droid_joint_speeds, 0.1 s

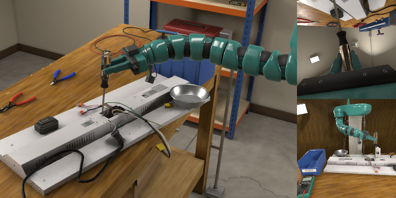R joints -42 28 -3 3 69 -16 -75, 563 582 229, -4 98 -20, -100 -5 -5, 25. Torso joints 701. Camera -632 849 808, 82 -29 -49, -31 -95 3

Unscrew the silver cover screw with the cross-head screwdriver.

[0.01, 0.00, 0.00, 0.00, -0.01, 0.00, 0.01, 1.00, 0.000]
